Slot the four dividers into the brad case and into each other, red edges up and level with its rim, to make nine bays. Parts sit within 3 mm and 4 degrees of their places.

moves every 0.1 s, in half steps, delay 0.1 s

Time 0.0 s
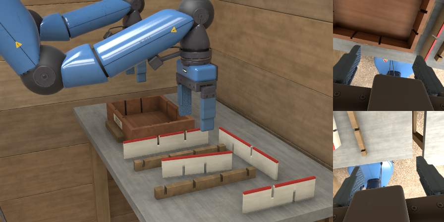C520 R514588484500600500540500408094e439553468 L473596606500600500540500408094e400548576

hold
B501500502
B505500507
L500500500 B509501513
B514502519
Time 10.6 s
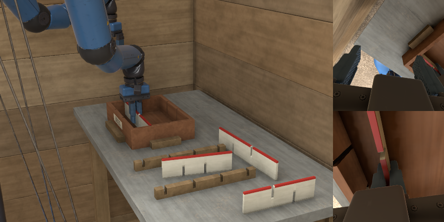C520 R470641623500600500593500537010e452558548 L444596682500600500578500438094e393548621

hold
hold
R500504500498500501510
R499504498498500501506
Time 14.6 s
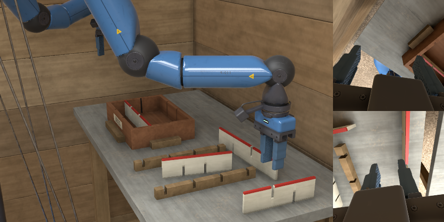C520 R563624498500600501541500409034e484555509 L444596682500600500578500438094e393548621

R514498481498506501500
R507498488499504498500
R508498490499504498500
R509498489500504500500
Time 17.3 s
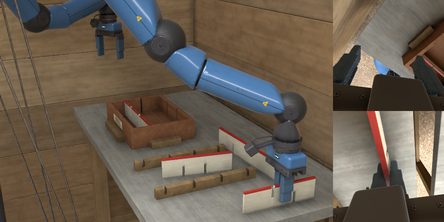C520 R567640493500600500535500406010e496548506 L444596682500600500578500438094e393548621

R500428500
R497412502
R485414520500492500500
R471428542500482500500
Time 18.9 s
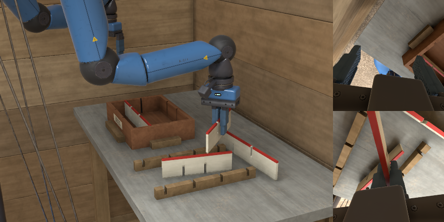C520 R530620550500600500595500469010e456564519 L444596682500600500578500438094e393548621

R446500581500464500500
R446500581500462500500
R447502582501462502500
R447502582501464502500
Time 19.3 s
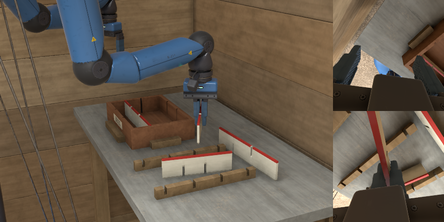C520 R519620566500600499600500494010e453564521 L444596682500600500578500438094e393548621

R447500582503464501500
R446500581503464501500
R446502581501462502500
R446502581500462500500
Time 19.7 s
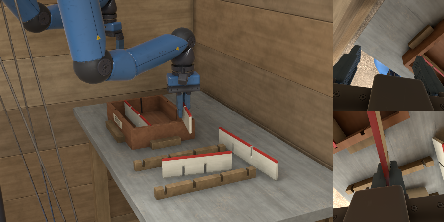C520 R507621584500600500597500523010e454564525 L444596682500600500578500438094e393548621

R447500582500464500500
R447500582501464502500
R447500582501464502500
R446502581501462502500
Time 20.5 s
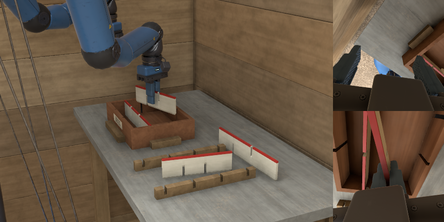C520 R483621621500600500569500572010e456559546 L444596682500600500578500438094e393548621

R454500568500470500500
R464500554500476500500
R473500543501480502500
R480498531501480502500
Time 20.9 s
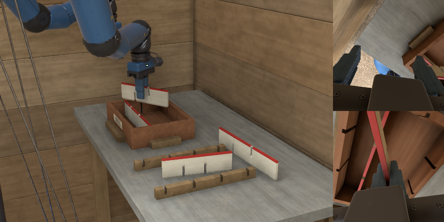C520 R475622634500600500553500585010e455554557 L444596682500600500578500438094e393548621

R489498515502454499500
R497498502500422500500
R500500500500410500500
R500500500500412500500
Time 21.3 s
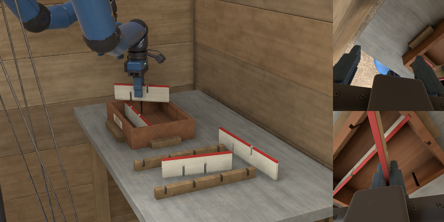C520 R473622636500600500505500600010e455553559 L444596682500600500578500438094e393548621

R500498500500426500500
R500500500500446500500
R500510500500470500500
R499518498
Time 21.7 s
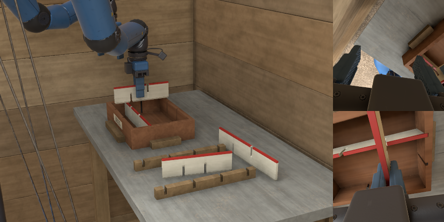C520 R473623636500600500463500593010e455552559 L444596682500600500578500438094e393548621

hold
R502502499
hold
R500500500
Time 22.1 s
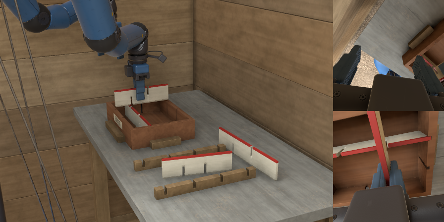C520 R474624636500600500463500593010e455552559 L444596682500600500578500438094e393548621

hold
R499508498
R499516498501500502500
R500520500
R500522500
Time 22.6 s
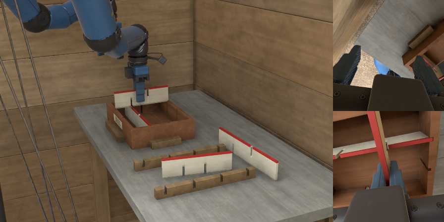C520 R473627636499600500463500593010e455552560 L444596682500600500578500438094e393548621

R500526500
R500530500
R500532500
R500532500
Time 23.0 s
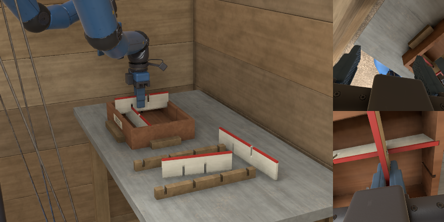C520 R473633636499600500463500593010e456551562 L444596682500600500578500438094e393548621

R500530500
R499528498
R499520498
R500512500
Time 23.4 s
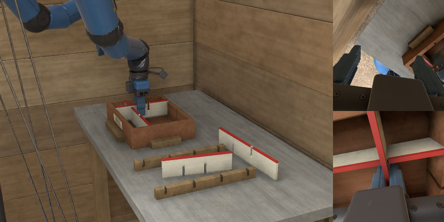C520 R473640636499600500463500593010e457549565 L444596682500600500578500438094e393548621

R500506500
hold
hold
R499502498500500500510
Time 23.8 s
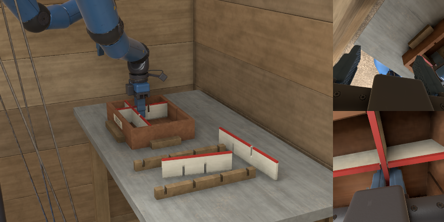C520 R473641636500600501463499593010e457548565 L444596682500600500578500438094e393548621

R499502498500500500506
hold
hold
hold
hold
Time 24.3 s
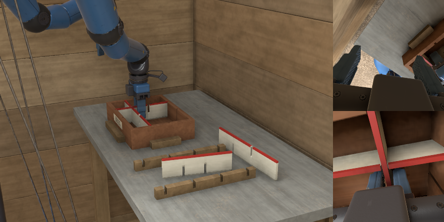C520 R473641636500600501463499593016e457549565 L444596682500600500578500438094e393548621

R500496500500500500518
R500478500
R500456500
R502434499
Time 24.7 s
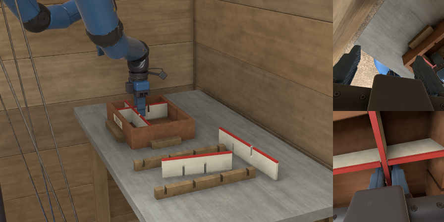C520 R473636636500600501463499593016e456550562 L444596682500600500578500438094e393548621

R507424493500504500500
R527438472500516500500
R551464451498526501500
R565486439498532501500
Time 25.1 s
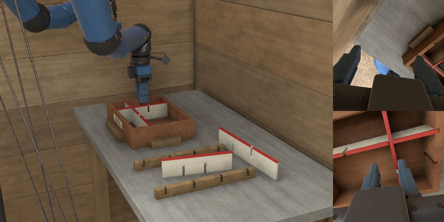C520 R479623630500600501473499596034e456555554 L444596682500600500578500438094e393548621

R567498435500536500500
R567502435499536498500
R567500435499536498500
R565500436500536500500
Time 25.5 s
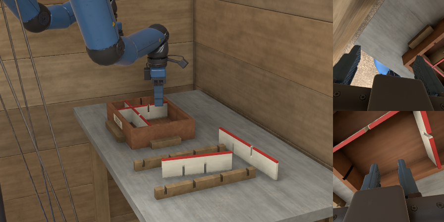C520 R496623614500600501504499600034e459559544 L444596682500600500578500438094e393548621

R564500437500534500500
R565500436497534499500
R567500435497536499500
R565500436500536500500
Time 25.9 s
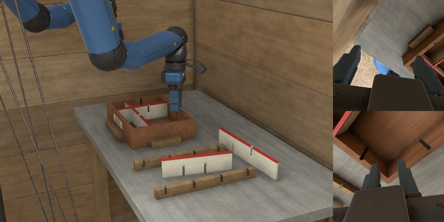C520 R509623601500600500528500596034e461560537 L444596682500600500578500438094e393548621

R565500436500534500500
R565500436499534498500
R565500436499536498500
R565500436499536498500
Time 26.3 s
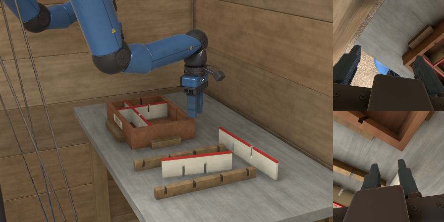C520 R524623587500600501553500585034e464561533 L444596682500600500578500438094e393548621

R565500436499534498500
R565500436500534500500
R565500439500534500500
R564500437499534498500
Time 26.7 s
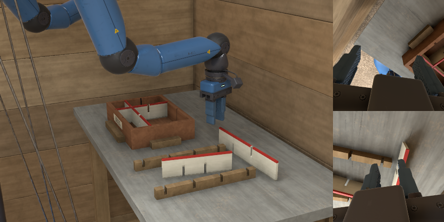C520 R538624572500600501574500567034e470560530 L444596682500600500578500438094e393548621

R562500438499534498500
R553498449500528500500
R541498460500522500500
R526498475499514498500
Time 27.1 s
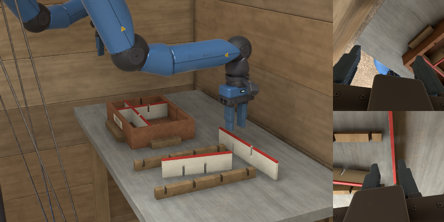C520 R550624561500600501587500549034e477558529 L444596682500600500578500438094e393548621

R514500485497508499500
R510498490500506500500
R509498492500504500500
R505500494
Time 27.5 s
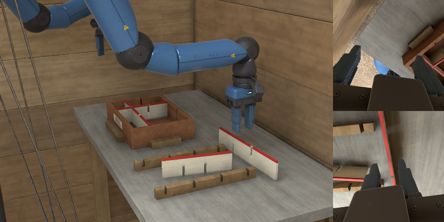C520 R553623558500600500589500545034e479557528 L444596682500600500578500438094e393548621

R501500497500502500500
hold
hold
R500524500
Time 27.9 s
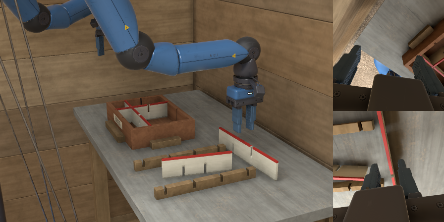C520 R553624558500600500590500544034e479557528 L444596682500600500578500438094e393548621

R500550500
R500562500
R501564502
R500554500
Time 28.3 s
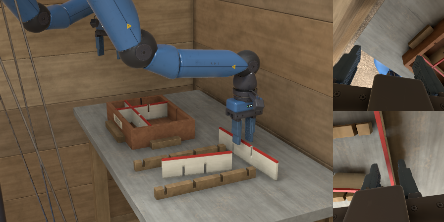C520 R553637558500600500590500544034e482555530 L444596682500600500578500438094e393548621

R500540500
R500522500
R499508498500500500466
R500504500
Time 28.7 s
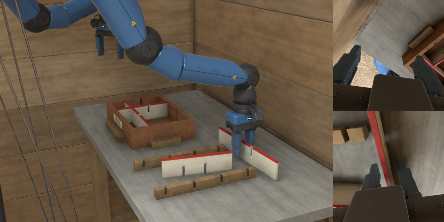C520 R553643558500600500590500544034e484554530 L444596682500600500578500438094e393548621

R500502500
hold
R500500500
hold
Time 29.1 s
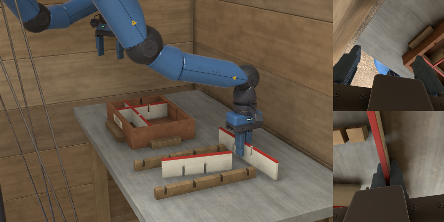C520 R553643558500600500590500544010e484554531 L444596682500600500578500438094e393548621

hold
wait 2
R500478500
R500454500
R499432498
